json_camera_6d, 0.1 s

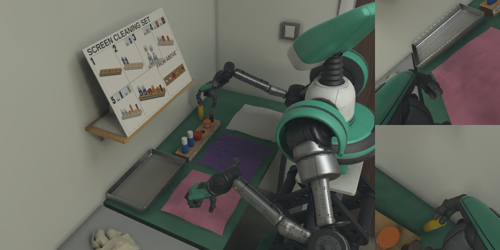R 96 -100 1728, 6 82 57, -86 -24 44, 47, tips 15 16 124, 24 77 125, 6 78 125, -10 40 66, -22 39 59. L 52 282 1237, 7 81 58, 87 24 -43, 47, tips 15 -16 124, 24 -77 125, 7 -78 125, -10 -40 66, -22 -39 60. Base. Camera 1029, -5 -82 -57
{"right": {"position": [0.096, -0.100, 1.728], "rotation": [-0.502, 0.520, -0.692, -0.863, -0.243, 0.443], "gripper": 0.047, "thumb": [0.015, 0.016, 0.124], "index": [0.024, 0.077, 0.125], "middle": [0.006, 0.078, 0.125], "ring": [-0.010, 0.040, 0.066], "little": [-0.022, 0.039, 0.059]}, "left": {"position": [0.052, 0.282, 1.237], "rotation": [0.487, -0.530, 0.694, 0.871, 0.235, -0.432], "gripper": 0.047, "thumb": [0.015, -0.016, 0.124], "index": [0.024, -0.077, 0.125], "middle": [0.007, -0.078, 0.125], "ring": [-0.010, -0.040, 0.066], "little": [-0.022, -0.039, 0.060]}, "base": [0.000, 0.000, 0.000]}

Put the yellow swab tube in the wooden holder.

{"right": {"position": [0.081, -0.111, 1.745], "rotation": [-0.502, 0.521, -0.691, -0.863, -0.246, 0.441], "gripper": 0.047, "thumb": [0.015, 0.016, 0.124], "index": [0.024, 0.078, 0.125], "middle": [0.006, 0.078, 0.125], "ring": [-0.010, 0.040, 0.066], "little": [-0.021, 0.039, 0.059]}, "left": {"position": [0.052, 0.282, 1.237], "rotation": [0.487, -0.530, 0.694, 0.871, 0.235, -0.432], "gripper": 0.047, "thumb": [0.015, -0.016, 0.124], "index": [0.024, -0.078, 0.125], "middle": [0.007, -0.078, 0.125], "ring": [-0.010, -0.040, 0.065], "little": [-0.022, -0.039, 0.059]}, "base": [0.000, 0.000, 0.000]}
